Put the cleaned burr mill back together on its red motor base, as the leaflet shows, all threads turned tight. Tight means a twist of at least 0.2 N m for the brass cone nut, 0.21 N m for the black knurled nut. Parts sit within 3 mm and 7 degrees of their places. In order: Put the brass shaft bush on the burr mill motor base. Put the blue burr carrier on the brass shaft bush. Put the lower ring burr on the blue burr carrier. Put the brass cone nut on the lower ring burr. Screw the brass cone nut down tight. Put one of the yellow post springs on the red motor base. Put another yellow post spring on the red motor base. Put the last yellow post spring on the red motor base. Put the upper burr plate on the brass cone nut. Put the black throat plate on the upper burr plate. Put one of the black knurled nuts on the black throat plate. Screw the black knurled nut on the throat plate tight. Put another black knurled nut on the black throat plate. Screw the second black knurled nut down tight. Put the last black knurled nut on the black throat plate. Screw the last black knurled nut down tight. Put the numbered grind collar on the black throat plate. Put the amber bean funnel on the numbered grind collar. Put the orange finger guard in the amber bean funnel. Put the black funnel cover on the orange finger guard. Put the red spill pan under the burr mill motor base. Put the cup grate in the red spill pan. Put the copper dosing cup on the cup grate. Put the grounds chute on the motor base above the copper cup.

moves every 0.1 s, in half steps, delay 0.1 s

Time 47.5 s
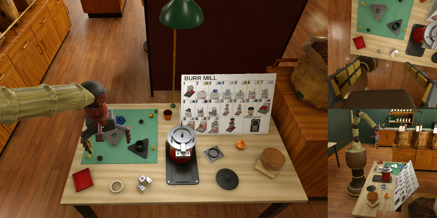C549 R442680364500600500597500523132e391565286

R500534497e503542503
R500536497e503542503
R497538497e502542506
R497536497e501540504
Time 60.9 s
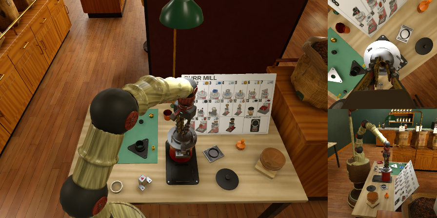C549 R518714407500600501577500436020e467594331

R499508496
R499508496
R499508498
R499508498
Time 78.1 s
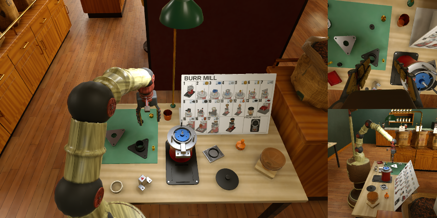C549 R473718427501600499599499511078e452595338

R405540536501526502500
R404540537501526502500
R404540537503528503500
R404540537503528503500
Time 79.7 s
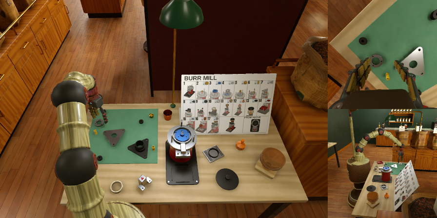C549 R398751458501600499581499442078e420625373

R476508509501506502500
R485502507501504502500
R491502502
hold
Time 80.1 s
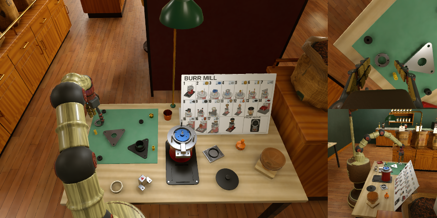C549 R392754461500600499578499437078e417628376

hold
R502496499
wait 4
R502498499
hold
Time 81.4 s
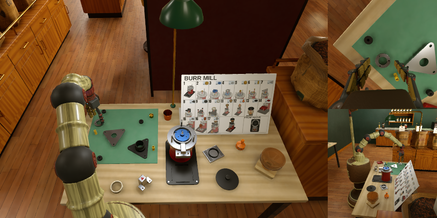C549 R392756461500600499577500436078e416629376

R500528497
R500518497
R500508497
R500502497
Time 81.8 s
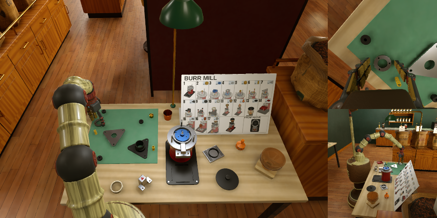C549 R392762461500600499577499436078e416633378

hold
hold
R502496499501500502468
hold
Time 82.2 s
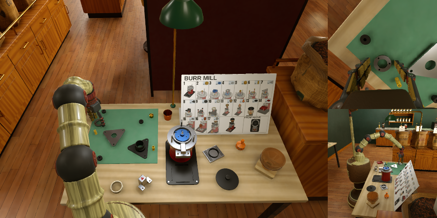C549 R392763461500600499577500436078e416633378

hold
hold
R499496498
hold
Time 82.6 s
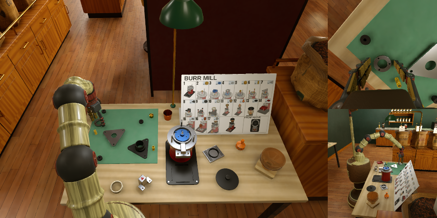C549 R392762461499600500577500436072e416633378

hold
hold
hold
hold
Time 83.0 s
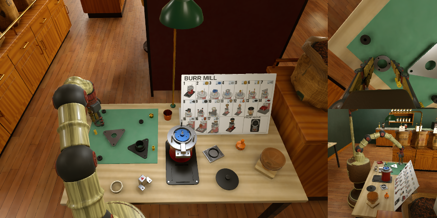C549 R392762461500600500577500436057e416633378

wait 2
R505480496
R512464493
R534448485
R558448473499498498500
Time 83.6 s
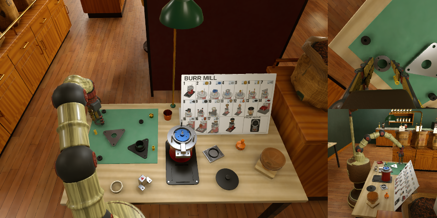C549 R393759461499600500577501436057e417630377

R580448465
R594450460500496500500
R598450459500496500500
R597450457499496498500
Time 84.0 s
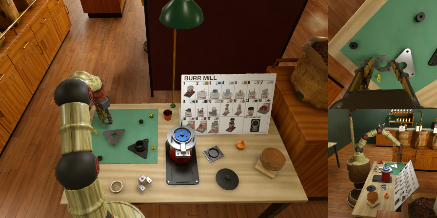C549 R408749454499600501578501438057e426619369

R595450458499496498500
R595450458499496498500
R597450457499496498500
R597450457499496498500
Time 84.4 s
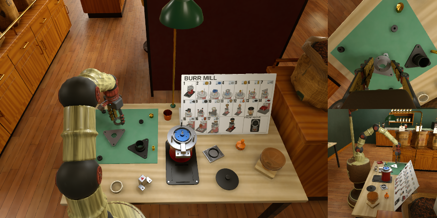C549 R431738444499600501580501440057e436609359

R597448457499496498500
R597450457499496498500
R598450459499496498500
R598450459497496497500
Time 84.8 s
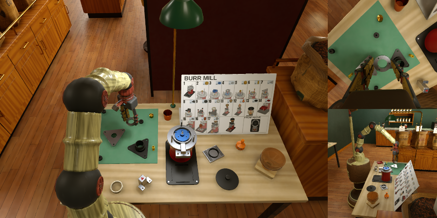C549 R452728435499600501582502443057e444602349

R597448457497496497500
R597450457499496498500
R598448459
R597450457499496498500
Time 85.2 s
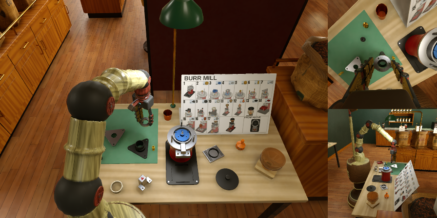C549 R472718427499600501584502445057e451596339

R597450457
R597452457500496497500
R596450460500496497500
R594456460499496498500
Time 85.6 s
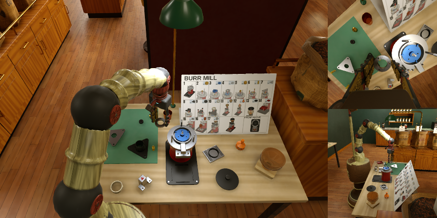C549 R493709418499600502585502448057e457593332

R589478461499496498500
R582504464
R568524470499498498500
R555532476499498498500
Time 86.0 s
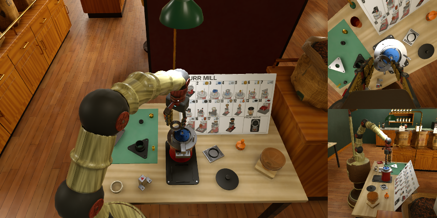C549 R511707410499600501586502449057e462592328

R533534483
R515528490
R503518495
R500508497
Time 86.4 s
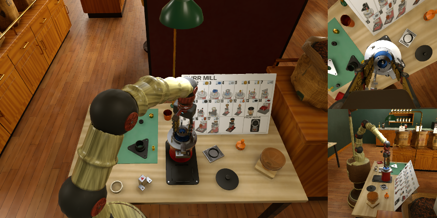C549 R517714408499600501587501450057e467595330

R500502497
hold
hold
hold
hold
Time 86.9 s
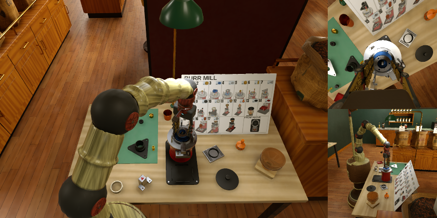C549 R518715408500600501587501450057e467595331

hold
hold
R497496497
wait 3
R500496497500498500500
R500500497
R500504497
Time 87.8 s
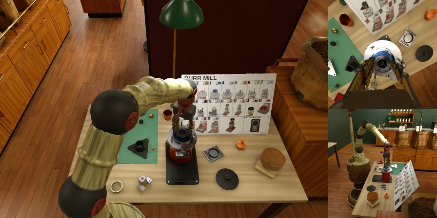C549 R517715408500600501587501451057e467595331

R500506497
R500504497
R499504496
R499504496
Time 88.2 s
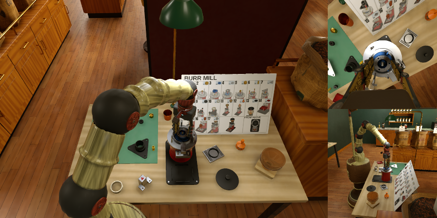C549 R518717408500600501587501451057e468596332

R499506496
R499506498
R499506498
R499502498
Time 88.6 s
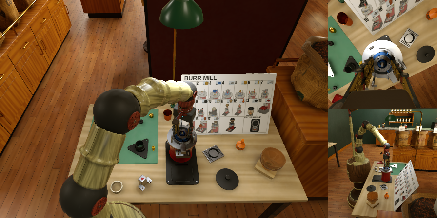C549 R518719408500600501587501451057e468596332

R499500496500500500500
hold
hold
R499496498
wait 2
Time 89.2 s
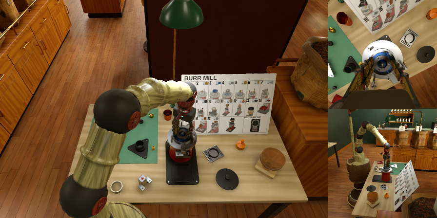C549 R518719408500600500587501451057e468597333

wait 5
R500496497500500500510
hold
hold
R497496497
hold
hold
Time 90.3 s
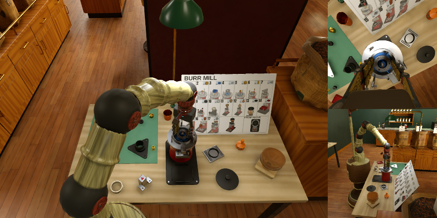C549 R518719408500600500587501451062e468597333

hold
hold
R500482497
R497468500
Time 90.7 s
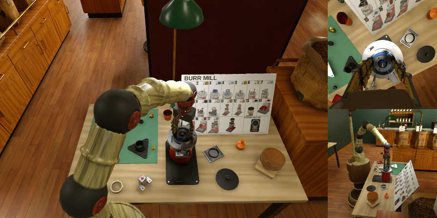C549 R517719408499600500587501451067e468597333

R485454507500496500500
R471450518500494500479
R449460539500488500500
R432480556500484500500
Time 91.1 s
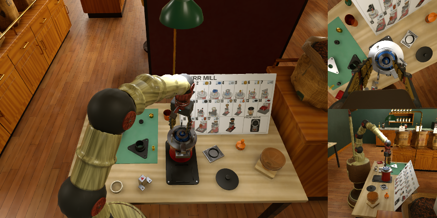C549 R513710411500600501589500454067e465594331

R424500568500482500500
R424512575500480500500
R430528573501480502500
R437544572501482502500
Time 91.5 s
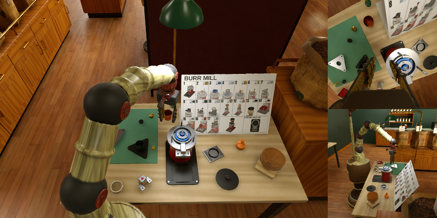C549 R498711426500600499594499467046e461596338

R446556570501482502500
R450562572503482500500
R454564571503484500500
R457564571503484500500
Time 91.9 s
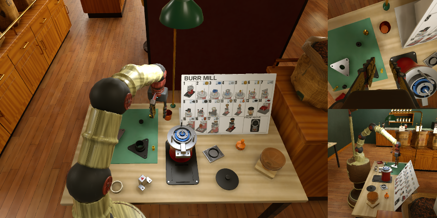C549 R486724442500600499598499479046e460604352

R461564576503484500500
R465562578503484500500
R470560574503484500500
R476554569503486500500
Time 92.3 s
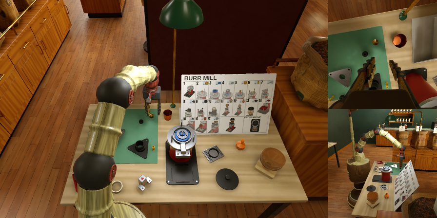C549 R478738459500600499600499490046e458617367

R483544558503488500500
R487534547503490500500
R491524533503492500500
R494516521
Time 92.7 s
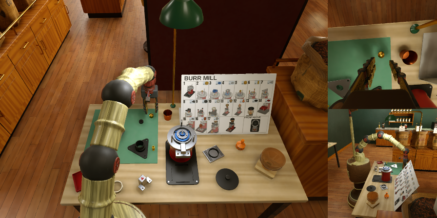C549 R474748471500600499600500499046e457629379

R497508513503498500500
R499502506
hold
hold
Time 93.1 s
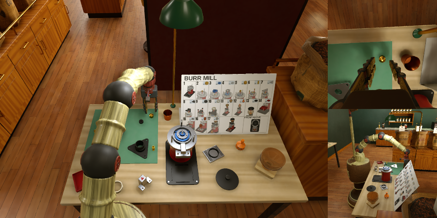C549 R474750474500600500600500501046e457633381

hold
R499510498
R498526501
R497540500
R499544498
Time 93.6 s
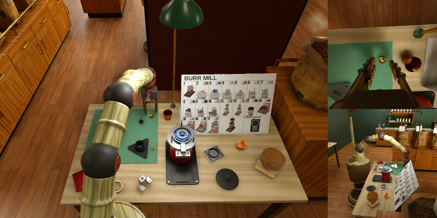C549 R474753474500600500600500500046e457635382

R499536496
R499526496
R499512498
R500506497
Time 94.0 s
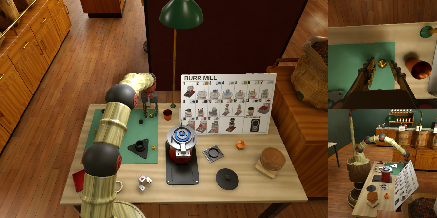C549 R474761474500600500600500500046e458639385

hold
hold
R499496498500498500468
hold
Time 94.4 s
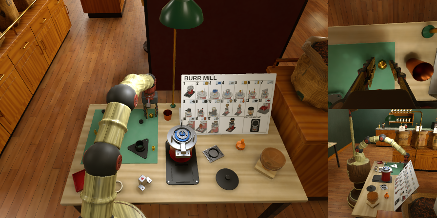C549 R474763474500600500600500501046e458640385

R499496498500500500500
hold
hold
hold
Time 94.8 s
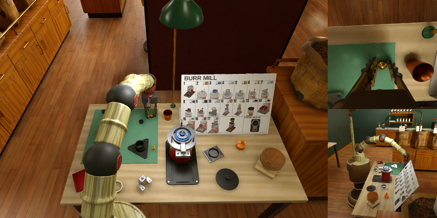C549 R474763474500600500600500501029e458640385

R499496496
hold
hold
hold
R499480496
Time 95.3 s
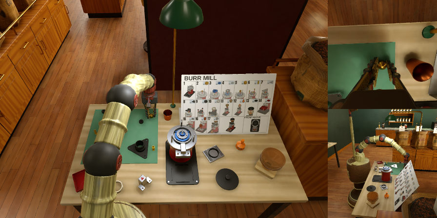C549 R474763474500600500600500501025e458640385

R501464494500496500500
R504454486500490500500
R507454474500482500500
R510454461500472500500
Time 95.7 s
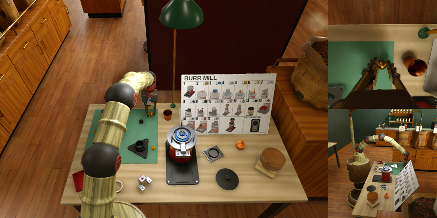C549 R474757472500600500600500506025e458636383

R512450451500462500500
R516446438498452501500
R521438431497444500500
R527428426499438498500
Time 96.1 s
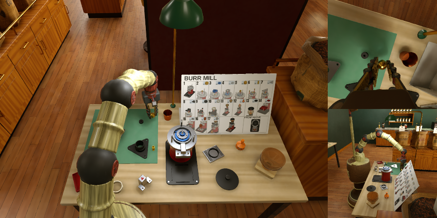C549 R477747461500600500593500536025e458625374

R532426422497434500500
R535424422497432500500
R537424426497432500500
R540424426497432500500
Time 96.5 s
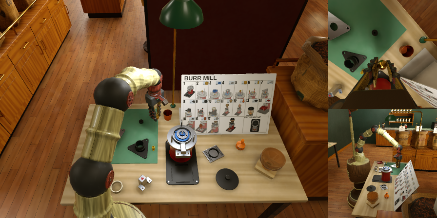C549 R484732445501600501566499575025e459611360

R544426428497432500500
R545428432499434498500
R546436436499436498500
R547450438499436498500
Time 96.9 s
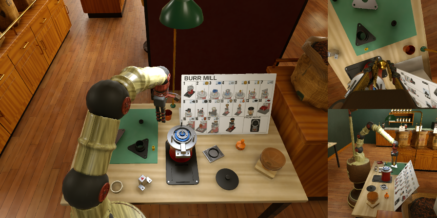C549 R493717431501600501522499597025e460600345

R552464440497436500500
R551474443497438500500
R549478450500444500500
R545480453500450500500
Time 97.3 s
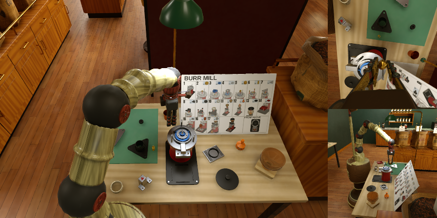C549 R504711419501600501477499597025e462595335

R541480459499454498500
R536484465499460498500
R531488472500466500500
R527492476500474500500
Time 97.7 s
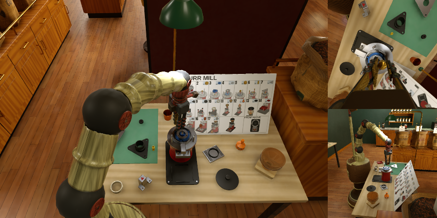C549 R513708411501600501447499585025e463594330

R520496481500480500500
R514504486502486499500
R508508491500490497500
R505508493499494498500
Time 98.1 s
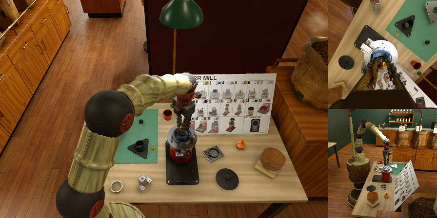C549 R517709408500600502436499577025e465593328

R502504496
hold
hold
R500496497
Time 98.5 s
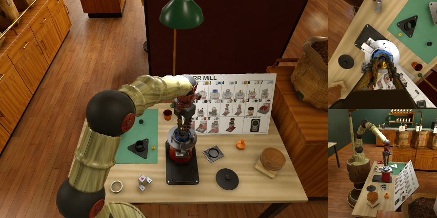C549 R517710407501600501435500576025e465594329

hold
hold
hold
R497496497
R495500494
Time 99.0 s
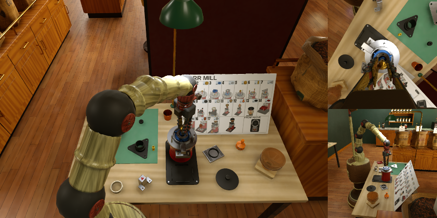C549 R517710407501600501435500576025e465594329

R495504494502500499500
R496506495
R499506496
R499508496
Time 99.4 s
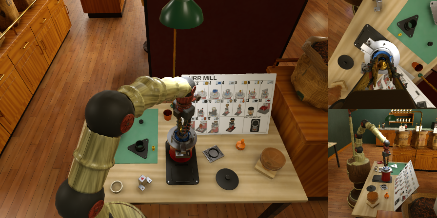C549 R517712407501600502435500576025e465594328

R500508497
R499506498
R497504497
R497506497
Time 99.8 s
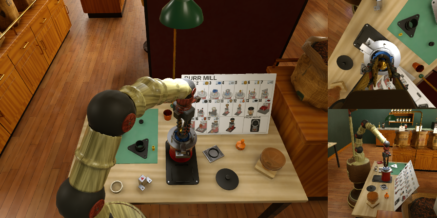C549 R517714407501600502435500576025e466594329

R499506496
R500506497
R500506497
R497508497
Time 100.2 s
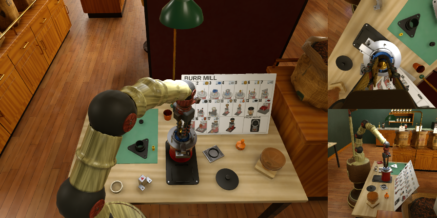C549 R517716407501600502435499576026e466595330

R499496498
hold
hold
hold
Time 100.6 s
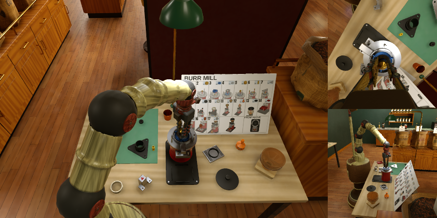C549 R517716407501600502435499576025e466595330

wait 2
R499496498500502500500
R499496498500510500500
R499496498500522500500
R499496498500550500500
R499496498500578503500
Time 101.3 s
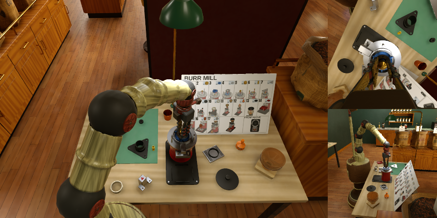C549 R517716407501600502444499583025e466595330

R499496498500598503500
R500496497501606502500
R500496497501610502500
R500496497500610503500
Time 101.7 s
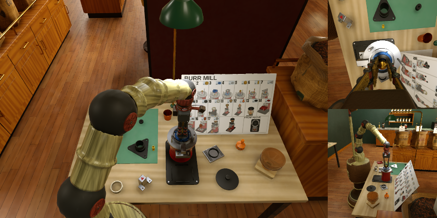C549 R517716407501600501513498599025e466595330

R499496496498610501500
R499496496498610501500
R501494494498610501500
R501494494500612503500
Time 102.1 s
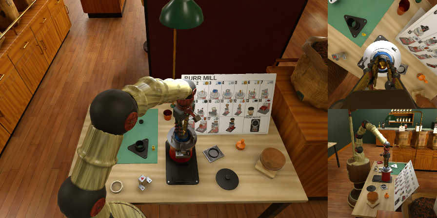C549 R517716408501600501574499567025e466595330

R499494493500612503500
R498494494498610501500
R498494494497610503500
R496494493500610503500
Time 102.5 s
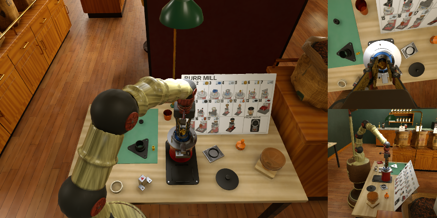C549 R518716408501600501600500491025e467595330

R496494493500610503500
R496496493500610503500
R495496494500610503500
R495496494500610503500
